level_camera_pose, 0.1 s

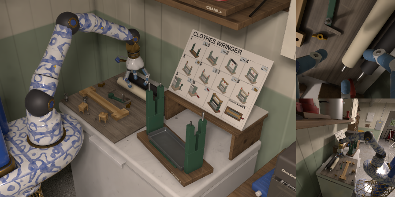R -66 994 1619, 6 100 4, 76 -8 64, 69, tips 0 -43 147, 37 21 146, -37 21 147. Base. Camera 1121, -1 56 83, 100 1 0
R483749655506600504576492564069t500500500i500500500m500500500 B500500500

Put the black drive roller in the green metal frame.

R488754671507600506574490566070t500499500
